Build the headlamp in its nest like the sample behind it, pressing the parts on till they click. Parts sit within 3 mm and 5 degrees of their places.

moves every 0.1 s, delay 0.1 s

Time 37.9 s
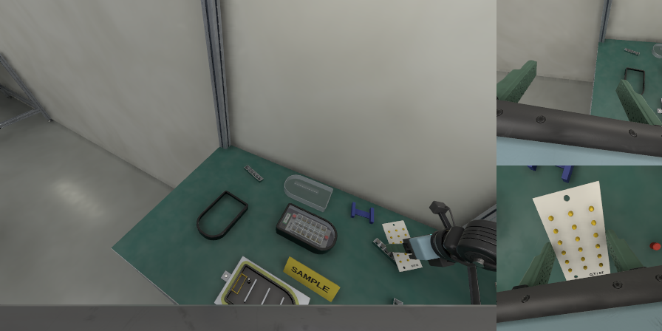C546 R612650315496592539599500511069e647556239 L391541326529555578584524452110e358566231 E500546

R508500488500536500500
R507499487500536501500
R507499486500536501500
R507500485500535500500e498502509
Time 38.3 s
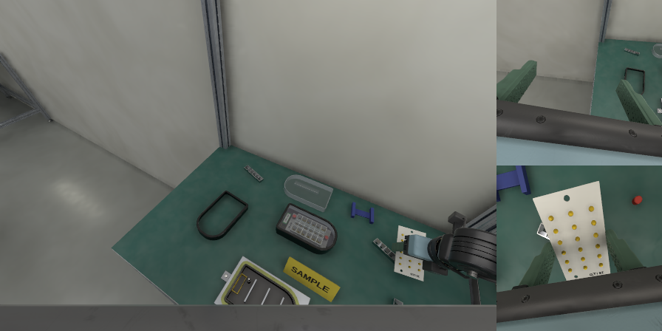C546 R615649309516592536591500459069e647557240 L391541326529555578584524452110e358566231 E500546

R507501485500534500500
R506501487500528500500
R505504487499520500500
R503502492500512500500
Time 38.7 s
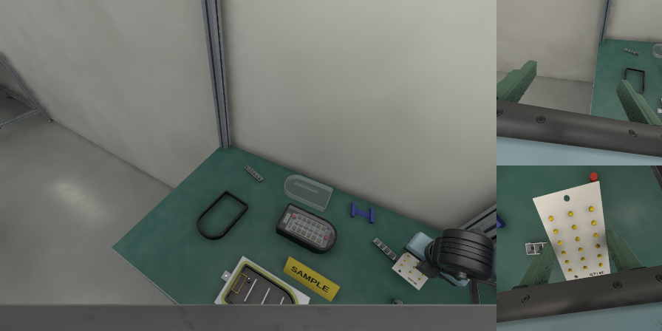C546 R618650303531592524561500421069e646558243 L391542326529555578584524452110e358566231 E500546

hold
hold
R491499496499500501500
R481499491498500503540
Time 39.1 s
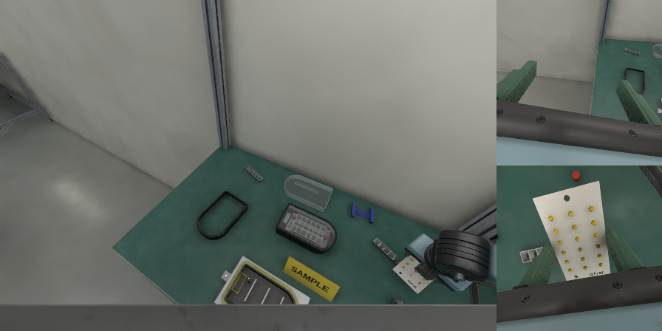C546 R619650301533592521552500415069e646559244 L391542326529555578584524452110e358566231 E500546

R472499488497500504540
R467499486497500505537
R472501488498500504500
R480503491
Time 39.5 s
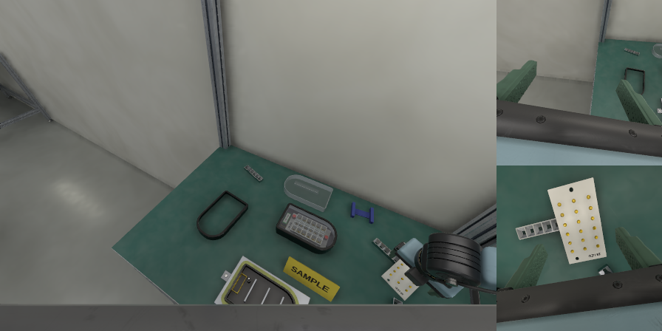C546 R606650295527595517552500415109e645561246 L391542326529555578584524452110e358566231 E500546

R489502495499500501500
hold
hold
hold
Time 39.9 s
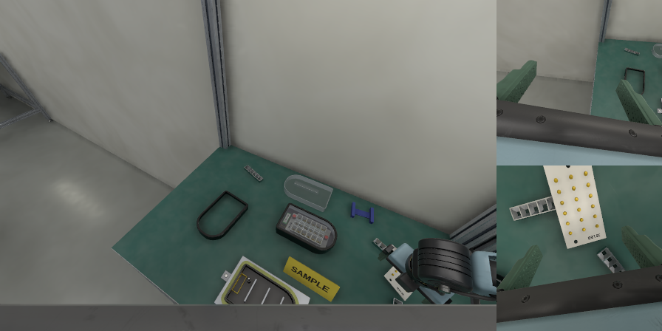C546 R602650294526595516552500415110e644562247 L391542326529555578584524452110e358566231 E500546

R502500504501492500500
R503500507501483500496
R505500510501475500500
R505499513502469501475
